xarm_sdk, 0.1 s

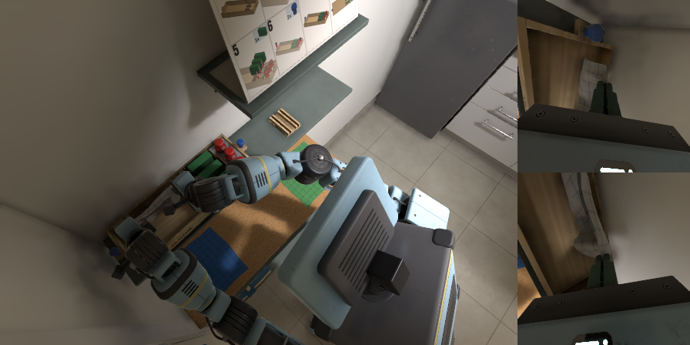R 714 -10 1186, 73 -5 -68, 65 -24 72, 2. L 770 145 1186, 71 -16 -69, 65 -22 72, 3. Base. Camera 320 178 1978, 22 -38 -90, -90 -43 -4
right.set_servo_cartesian([713.9, -10.5, 1185.6, 133.3, -8.2, 78.5])
right.set_gripper_position(19)
left.set_servo_cartesian([770.2, 144.7, 1185.8, 133.5, -3.3, 74.5])
left.set_gripper_position(21)
base.move(0.0, 0.0, 0.0)

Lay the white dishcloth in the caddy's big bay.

right.set_servo_cartesian([698.8, -5.9, 1175.1, 136.8, -8.7, 78.0])
right.set_gripper_position(24)
left.set_servo_cartesian([755.1, 149.2, 1174.4, 137.0, -3.5, 74.3])
left.set_gripper_position(0)
base.move(0.0, -0.2, 0.0)
